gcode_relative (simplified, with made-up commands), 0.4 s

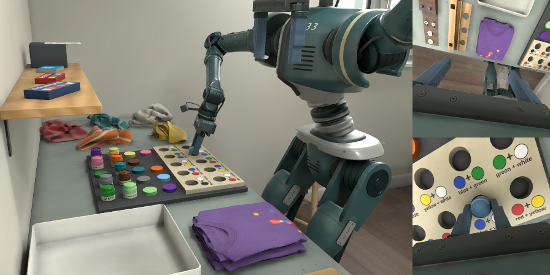R 300 -310 768, 30 -6 -95, -21 -98 0, 37. L 367 303 1161, 0 0 -100, 0 -100 0, 110. Base. Camera 739 903 1213, -35 -89 -30, -93 36 2

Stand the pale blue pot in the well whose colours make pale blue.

T1 G91 G1 X0.8 Y-0.4 Z-0.5 A0.0 B0.0 C0.0 S51.7
